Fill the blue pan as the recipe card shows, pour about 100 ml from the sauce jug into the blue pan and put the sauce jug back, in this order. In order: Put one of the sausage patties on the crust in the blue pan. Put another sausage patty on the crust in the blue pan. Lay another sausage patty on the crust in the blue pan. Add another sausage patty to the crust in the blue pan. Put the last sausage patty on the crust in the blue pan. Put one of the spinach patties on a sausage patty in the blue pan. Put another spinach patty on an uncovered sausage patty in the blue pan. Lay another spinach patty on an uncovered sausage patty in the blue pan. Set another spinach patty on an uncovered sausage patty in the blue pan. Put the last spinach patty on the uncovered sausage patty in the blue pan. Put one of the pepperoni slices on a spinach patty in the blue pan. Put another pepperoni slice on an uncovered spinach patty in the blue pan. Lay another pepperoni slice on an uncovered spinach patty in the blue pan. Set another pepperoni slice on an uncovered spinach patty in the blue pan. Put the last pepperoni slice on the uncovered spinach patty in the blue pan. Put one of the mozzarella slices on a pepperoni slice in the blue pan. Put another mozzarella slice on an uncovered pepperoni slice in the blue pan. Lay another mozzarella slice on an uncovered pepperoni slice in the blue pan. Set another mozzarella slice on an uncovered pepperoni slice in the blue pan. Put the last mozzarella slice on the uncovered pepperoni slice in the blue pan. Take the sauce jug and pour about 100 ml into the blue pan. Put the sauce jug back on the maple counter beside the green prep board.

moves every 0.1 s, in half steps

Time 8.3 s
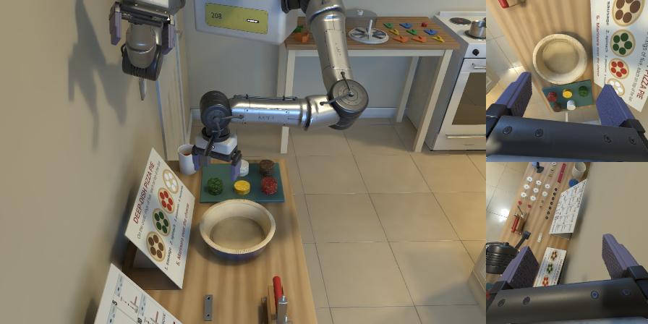C537 R446579454504570429415465460094e428616525 L480669468500600500408500539094e560628485

E645516
E647516
E637515
E615513
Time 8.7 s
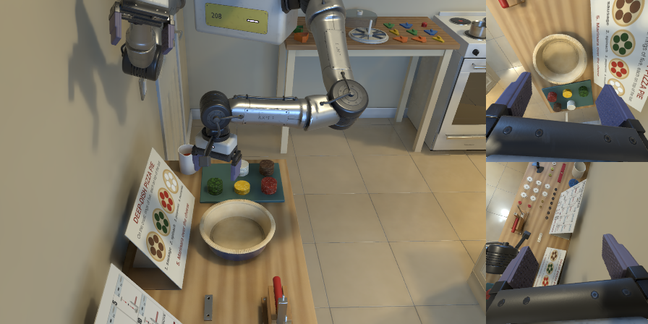C537 R446579453504570429415465460094e428616525 L480669468500600500408500539094e560628485

E583510
hold
hold
hold
